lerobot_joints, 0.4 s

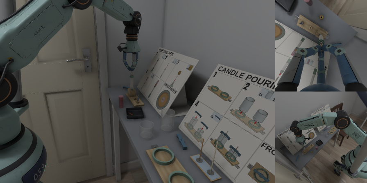R joints -51 37 66 -7 71 -53, 375 472 994, -1 1 -100, -28 96 1, 1, tips 0 -8 146, 8 4 146, -7 5 146. Torso joints 235. Base. Camera 336 -452 1230, 7 92 -38, 100 -7 1
{"j1.pos": -51.3, "j2.pos": 37.4, "j3.pos": 65.6, "j4.pos": -7.3, "j5.pos": 71.0, "j6.pos": -53.2, "grip.pos": 1, "thumb_x.pos": 0.0, "thumb_y.pos": -7.9, "thumb_z.pos": 145.7, "index_x.pos": 8.1, "index_y.pos": 4.1, "index_z.pos": 146.0, "middle_x.pos": -6.9, "middle_y.pos": 4.6, "middle_z.pos": 146.3, "t1.pos": 235.2, "forward.pos": 0.0, "left.pos": 0.0, "turn_left.pos": 0.0}

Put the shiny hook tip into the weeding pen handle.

{"j1.pos": -51.2, "j2.pos": 37.5, "j3.pos": 66.0, "j4.pos": -7.4, "j5.pos": 70.5, "j6.pos": -53.1, "grip.pos": 0, "thumb_x.pos": 0.0, "thumb_y.pos": -0.1, "thumb_z.pos": 141.4, "index_x.pos": -2.0, "index_y.pos": -1.1, "index_z.pos": 140.1, "middle_x.pos": 3.2, "middle_y.pos": -1.6, "middle_z.pos": 140.0, "t1.pos": 235.2, "forward.pos": 0.0, "left.pos": 0.0, "turn_left.pos": 0.0}
